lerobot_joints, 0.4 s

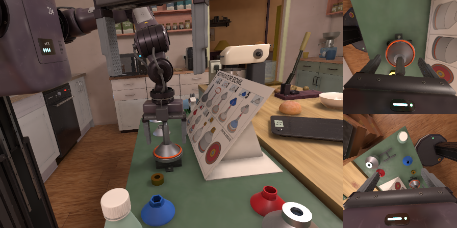R joints -10 135 19 116 -70 40 70, 408 -333 1159, 0 0 -100, -91 42 0, 110. L joints 101 -1 -118 90 -62 11 81, 423 -54 916, 0 0 -100, 98 -17 0, 97. Torso joints 778. Base. Camera 410 -598 1179, 6 95 -32, 99 -9 -7
{"right_j1.pos": -10.1, "right_j2.pos": 134.6, "right_j3.pos": 18.7, "right_j4.pos": 116.5, "right_j5.pos": -70.5, "right_j6.pos": 40.1, "right_j7.pos": 70.4, "right_grip.pos": 100, "left_j1.pos": 100.9, "left_j2.pos": -1.2, "left_j3.pos": -117.5, "left_j4.pos": 89.9, "left_j5.pos": -62.3, "left_j6.pos": 11.0, "left_j7.pos": 81.1, "left_grip.pos": 88, "t1.pos": 778.0, "forward.pos": 0.0, "left.pos": 0.0, "turn_left.pos": 0.0}

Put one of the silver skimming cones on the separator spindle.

{"right_j1.pos": -10.3, "right_j2.pos": 134.6, "right_j3.pos": 18.8, "right_j4.pos": 116.7, "right_j5.pos": -70.4, "right_j6.pos": 39.9, "right_j7.pos": 70.6, "right_grip.pos": 100, "left_j1.pos": 104.2, "left_j2.pos": 5.0, "left_j3.pos": -117.5, "left_j4.pos": 97.0, "left_j5.pos": -62.4, "left_j6.pos": 10.8, "left_j7.pos": 77.5, "left_grip.pos": 88, "t1.pos": 779.3, "forward.pos": 0.0, "left.pos": -0.2, "turn_left.pos": 0.0}
